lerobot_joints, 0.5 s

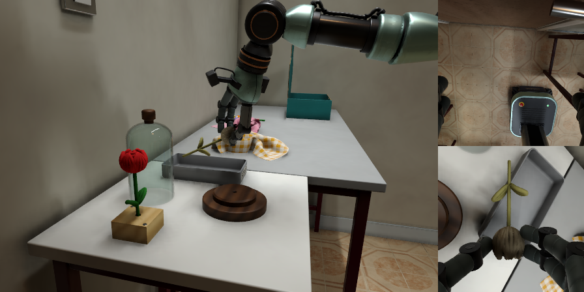R joints 6 19 92 4 -79 56, 524 -404 923, 32 -24 -92, 51 -77 38, 29, tips 0 -27 145, 12 17 146, -12 19 146. L joints 51 0 51 0 -102 90, 657 237 1044, 0 0 -100, 0 -100 0, 126, tips 0 75 145, 12 -74 147, -12 -74 147. Torso joints 874. Camera 394 243 1073, 22 -94 -27, -97 -23 2
{"right_j1.pos": 5.8, "right_j2.pos": 18.9, "right_j3.pos": 92.2, "right_j4.pos": 4.3, "right_j5.pos": -79.3, "right_j6.pos": 55.8, "right_grip.pos": 23, "right_thumb_x.pos": 0.0, "right_thumb_y.pos": -27.5, "right_thumb_z.pos": 145.1, "right_index_x.pos": 11.5, "right_index_y.pos": 17.4, "right_index_z.pos": 146.4, "right_middle_x.pos": -11.5, "right_middle_y.pos": 19.1, "right_middle_z.pos": 146.3, "left_j1.pos": 51.1, "left_j2.pos": 0.0, "left_j3.pos": 50.6, "left_j4.pos": 0.0, "left_j5.pos": -101.6, "left_j6.pos": 90.0, "left_grip.pos": 100, "left_thumb_x.pos": 0.0, "left_thumb_y.pos": 75.2, "left_thumb_z.pos": 145.4, "left_index_x.pos": 11.5, "left_index_y.pos": -74.1, "left_index_z.pos": 146.5, "left_middle_x.pos": -11.5, "left_middle_y.pos": -74.1, "left_middle_z.pos": 146.5, "t1.pos": 874.0}

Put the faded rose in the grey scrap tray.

{"right_j1.pos": 10.6, "right_j2.pos": 28.2, "right_j3.pos": 74.8, "right_j4.pos": 29.4, "right_j5.pos": -68.4, "right_j6.pos": 82.8, "right_grip.pos": 11, "right_thumb_x.pos": 0.0, "right_thumb_y.pos": -23.8, "right_thumb_z.pos": 144.6, "right_index_x.pos": 11.5, "right_index_y.pos": 15.9, "right_index_z.pos": 146.1, "right_middle_x.pos": -11.5, "right_middle_y.pos": 14.1, "right_middle_z.pos": 144.8, "left_j1.pos": 51.0, "left_j2.pos": 0.0, "left_j3.pos": 50.6, "left_j4.pos": 0.0, "left_j5.pos": -101.6, "left_j6.pos": 90.0, "left_grip.pos": 100, "left_thumb_x.pos": 0.0, "left_thumb_y.pos": 75.2, "left_thumb_z.pos": 145.4, "left_index_x.pos": 11.5, "left_index_y.pos": -74.1, "left_index_z.pos": 146.5, "left_middle_x.pos": -11.5, "left_middle_y.pos": -74.1, "left_middle_z.pos": 146.5, "t1.pos": 874.1}
